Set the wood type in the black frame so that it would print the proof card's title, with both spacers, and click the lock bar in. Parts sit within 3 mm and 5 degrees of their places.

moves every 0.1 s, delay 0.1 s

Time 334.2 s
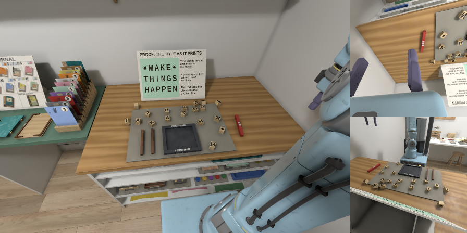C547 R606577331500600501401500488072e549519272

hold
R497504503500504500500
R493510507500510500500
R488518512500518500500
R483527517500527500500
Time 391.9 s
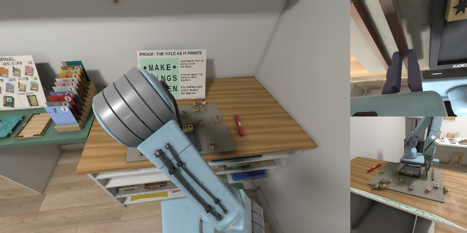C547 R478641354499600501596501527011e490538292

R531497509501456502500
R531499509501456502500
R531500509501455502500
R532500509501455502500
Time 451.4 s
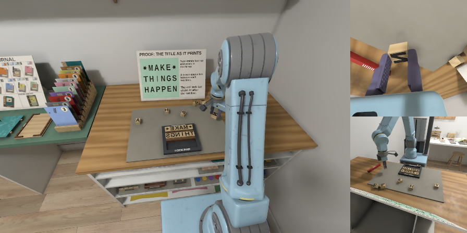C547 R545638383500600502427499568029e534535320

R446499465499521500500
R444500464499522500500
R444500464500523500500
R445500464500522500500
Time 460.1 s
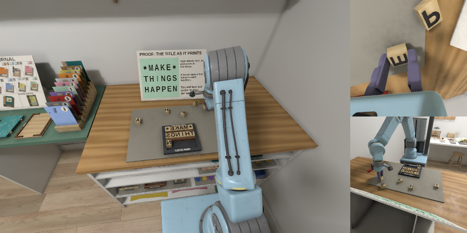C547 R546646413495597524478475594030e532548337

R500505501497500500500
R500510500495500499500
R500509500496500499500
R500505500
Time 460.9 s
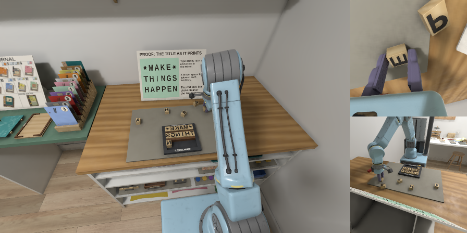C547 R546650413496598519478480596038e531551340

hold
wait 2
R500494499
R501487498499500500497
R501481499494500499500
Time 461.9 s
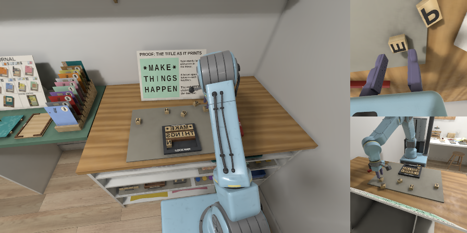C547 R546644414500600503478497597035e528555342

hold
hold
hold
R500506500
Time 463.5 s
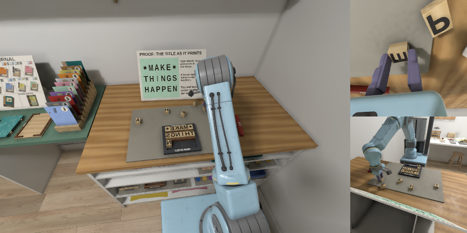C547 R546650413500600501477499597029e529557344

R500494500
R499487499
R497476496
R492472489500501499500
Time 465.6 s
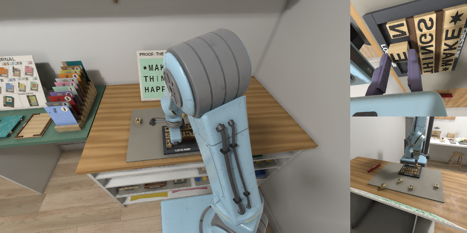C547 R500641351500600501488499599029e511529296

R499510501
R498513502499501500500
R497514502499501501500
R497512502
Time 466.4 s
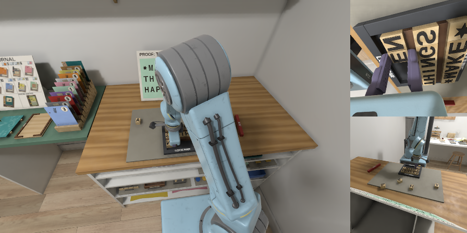C547 R499648352500600500489500599029e507532302

hold
hold
hold
hold
R500493501
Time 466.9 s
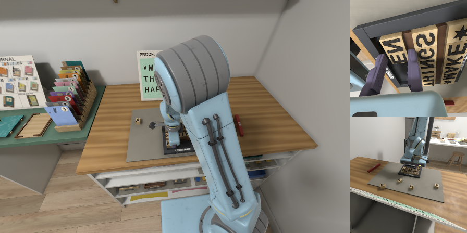C547 R498648352500600501489499599036e507532302

R501487503500501500500
R504485514500505500500
R509487529500510500500
R515493545500516500500
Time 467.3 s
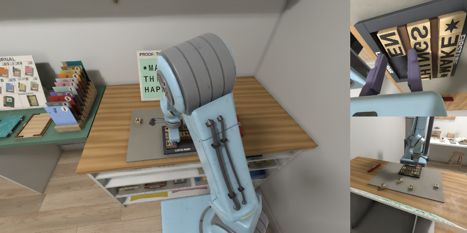C547 R499643356500600501494499600036e508532302

R519498557500521500500
R521501563500522500500
R521501563500522500500
R521502562501522500500
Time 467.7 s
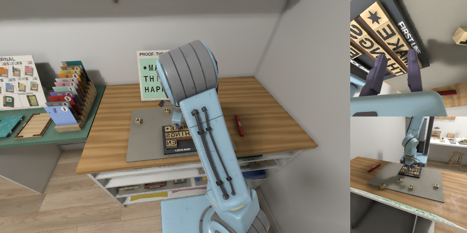C547 R508642382500600500525500597036e505542319

R518503553501519500500
R513504537501514500500
R507507520501508500500
R502505508
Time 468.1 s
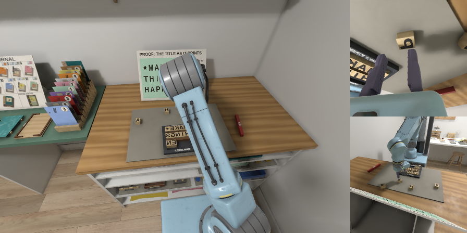C547 R515643401500600501549499587036e505552331

hold
hold
hold
R500500500
R500501500
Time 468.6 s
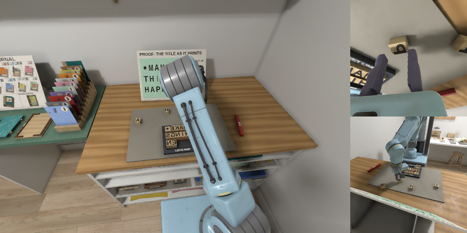C547 R515644403500600501550499587036e505553331

R500505500
R500511500499499501500
R500512500
R500510500500499500500
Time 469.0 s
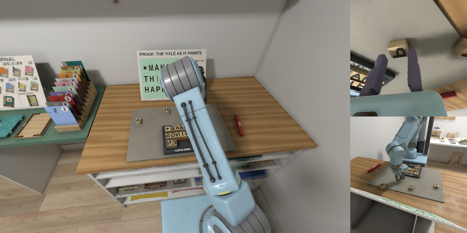C547 R515648403499600500549500587036e505554333

R499506499
hold
R500500499
R500500499500500500464
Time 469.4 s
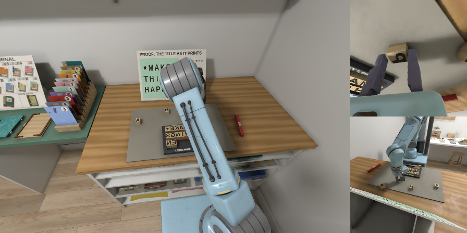C547 R515649402500600501549500587036e505555333

hold
hold
hold
hold
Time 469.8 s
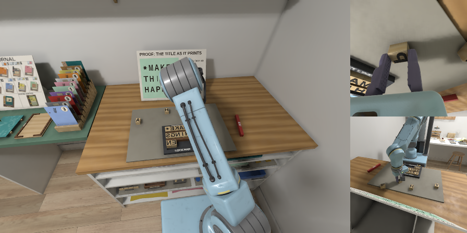C547 R515649402500600501549500587029e505555333

hold
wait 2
R500494500
R500487500
R500478498500499500500
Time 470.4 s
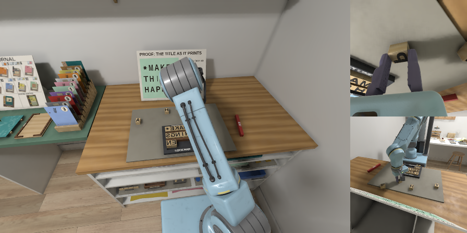C547 R515648402500600501549500587029e505554332

R499473492500497500500
R495479473500491500500
R491487455500484500500
R489494444500481500500
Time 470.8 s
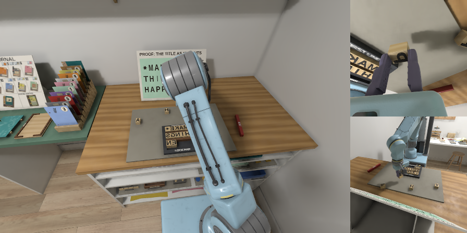C547 R514638394499600501540499592029e507543321

R489498441500480499500
R489500441500479499500
R489500442499479500500
R490501446499481500500
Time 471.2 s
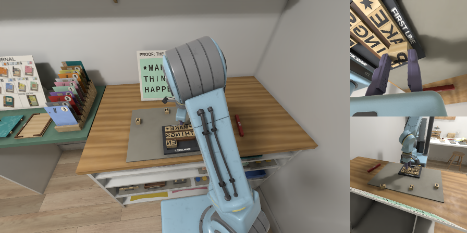C547 R509637369499600502510498600029e511532304

R492503454500484499500
R494506471500489499500
R497508486499495500500
R499506496
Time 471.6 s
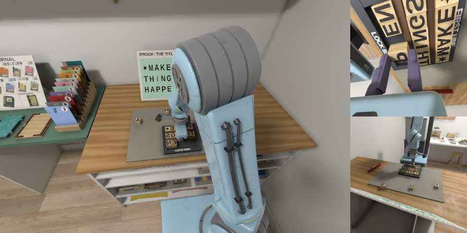C547 R506639352500600502489498599029e514528297

R500502499
hold
hold
R500504500
R500508500
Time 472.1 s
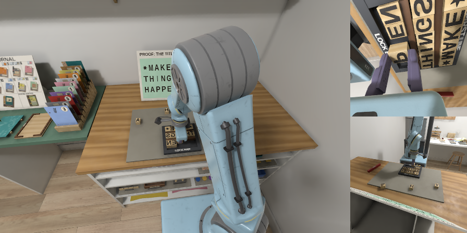C547 R506640352500600501489499599029e513528298

R499511500
R499513500
R498512501
R497509502
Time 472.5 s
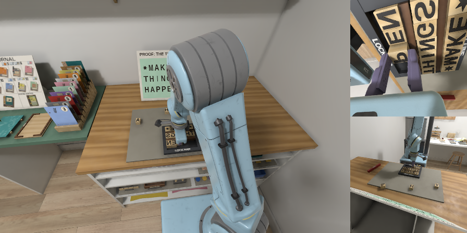C547 R505646352500600501489499599029e511531301

R497506502
R499505501500500501500
R499503501
R499501501500500500510
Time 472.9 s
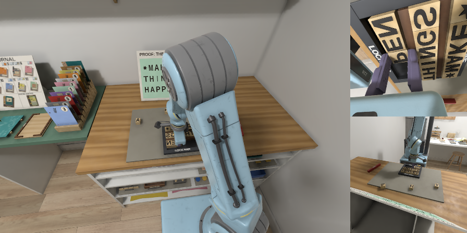C547 R505648352499600500489499599029e510532303

R499500501501500500507
hold
R500500500
hold
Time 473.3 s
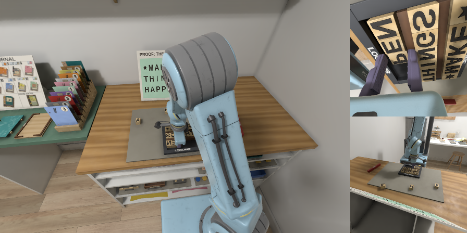C547 R504648352499600501489499599036e510532303

hold
hold
R500493501
R501487503
R505485512500505500500
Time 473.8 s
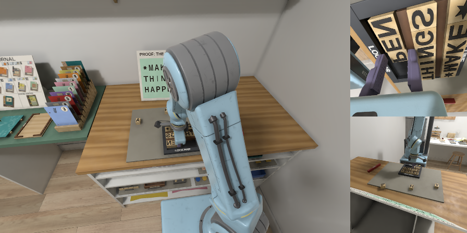C547 R504646353499600501489499599036e511531302

R511487525500511500500
R518493540499518500500
R523498552499523500500
R526501558500525500500
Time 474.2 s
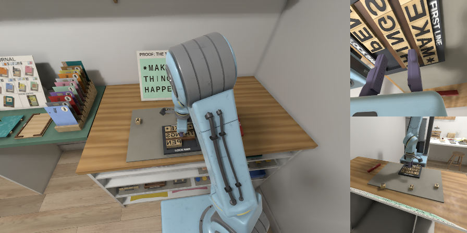C547 R512642369499600500514500599036e510535309

R528500559501526500500
R528501559500526500500
R527501559500526500500
R527501559501526500500
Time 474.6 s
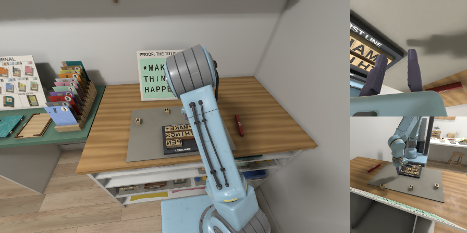C547 R524642395500600500552500585036e509547328

R527500557501526500500
R526501555500525500500
R522502547500521500500
R515504532501514500500
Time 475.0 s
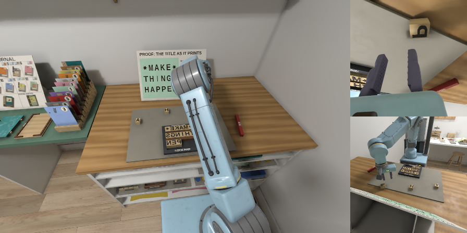C547 R535642418500600500579500561036e513563344

R508507518501508500500
R503505508
hold
hold
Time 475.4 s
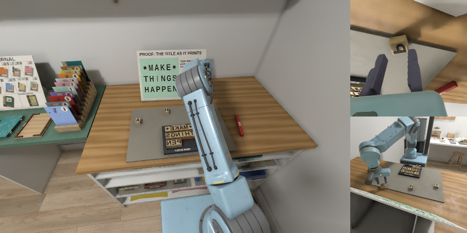C547 R537644423500600501583500555036e515568348

hold
R500506500
R500512500
R500514500
R500511500
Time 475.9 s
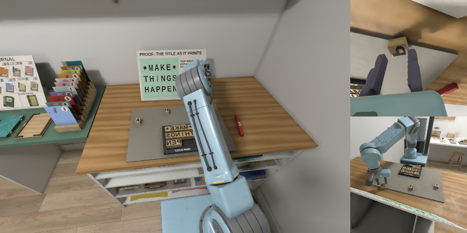C547 R537647423500600501583500556036e515570349

R499507499
hold
R499500499
hold
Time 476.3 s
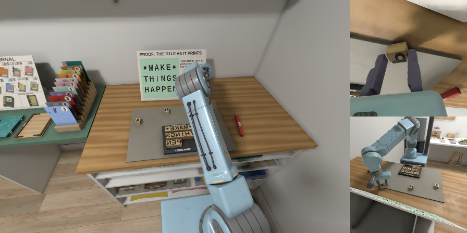C547 R537650423500600501583500556036e514570349

R499500500500500500464
hold
R500500500
hold
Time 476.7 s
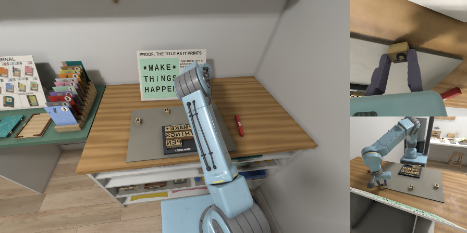C547 R536650423500600501583500556029e514570349

hold
hold
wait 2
R500494500
R500487499
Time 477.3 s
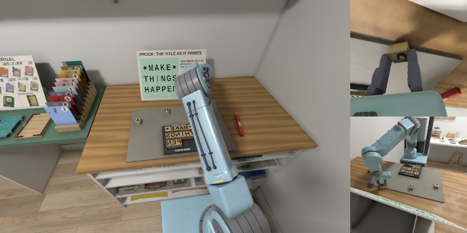C547 R537650423500600501583500556029e515570349

R499477496500498500500
R496470490500495500500
R489477471500487500500
R483489452500479499500
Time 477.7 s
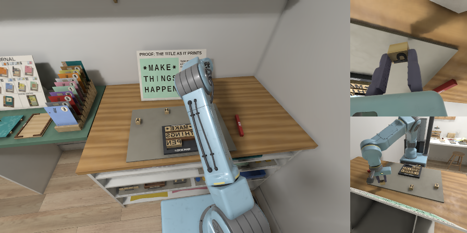C547 R535639419500600501579500561029e513560342

R479496441500474499500
R478499439499473500500
R478500438499473500500
R477500435499472500500
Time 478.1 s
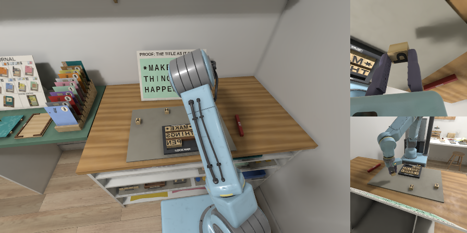C547 R526638394500600501551499586029e511542322

R477499435499471500500
R478500438499472500500
R480501441500474500500
R482502447500476499500
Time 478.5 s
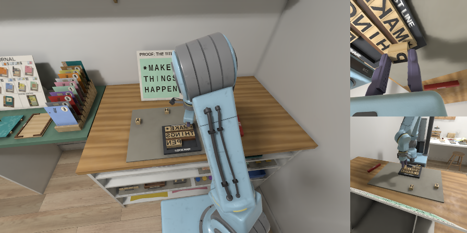C547 R516638367499600501511499599029e515530303

R487505462499483499500
R493509481499491500500
R497508493
hold
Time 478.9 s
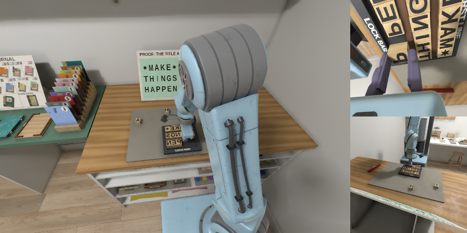C547 R512640352500600501488499599029e516528298

R500500500
hold
R500500500
R500505500
R500510500
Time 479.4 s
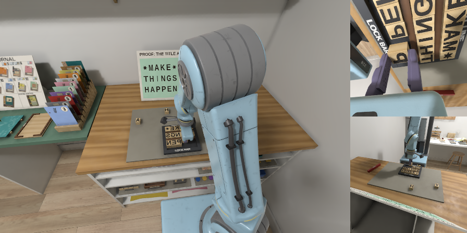C547 R512641352500600501489499599029e516528299

R499514501
R498515501
R498513502
R498508502500500501500
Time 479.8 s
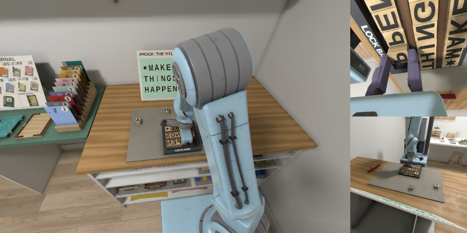C547 R511647353500600501489499599029e513531303

R498503501
R499501501500500500510
R499501501500500500507
hold
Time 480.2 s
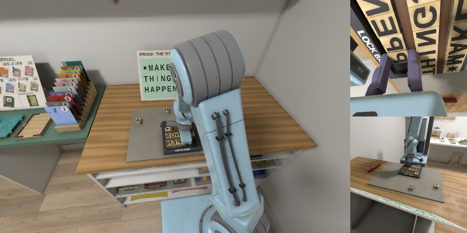C547 R511648353499600500488500599032e513531305

hold
hold
hold
R500493501
R498487502
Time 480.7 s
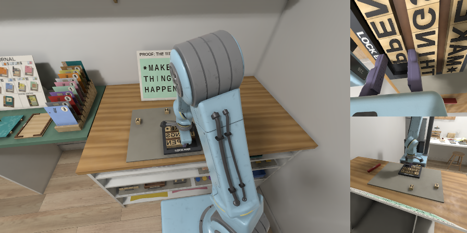C547 R511648353499600500489500599036e513531304

R487485508500501500500
R474487516
R458493525500501500500
R446498532500502500500
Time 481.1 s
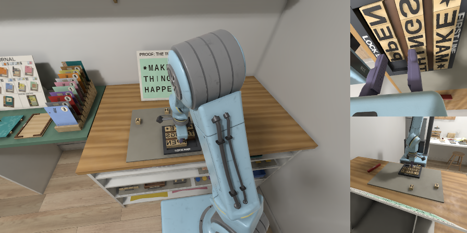C547 R503642358499600500490500599036e508532303

R440501535500502499500
R440501535501502500500
R439501535501502500500
R441501534500502500500
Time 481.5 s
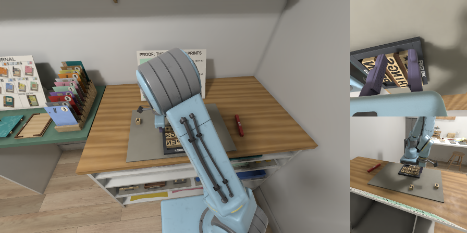C547 R476642373500600500493500600036e492545310

R444501533501502501500
R449502531501502501500
R466505520
R480507512
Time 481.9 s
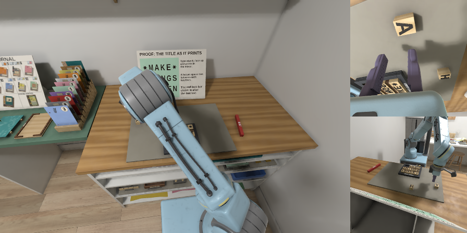C547 R453642387500600501496499600036e482559318

R492505506
hold
hold
hold
